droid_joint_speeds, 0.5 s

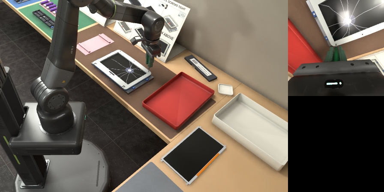R joints -37 31 85 1 65 -167, 480 238 82, -1 0 -100, -41 91 1, 17. Torso joints 348. Base. Camera 370 -765 900, 7 69 -72, 100 -4 5

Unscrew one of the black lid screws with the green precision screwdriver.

[0.00, -0.03, -0.01, 0.01, 0.02, 1.40, 0.93, 0.001, 0.000, 0.000, 0.000]
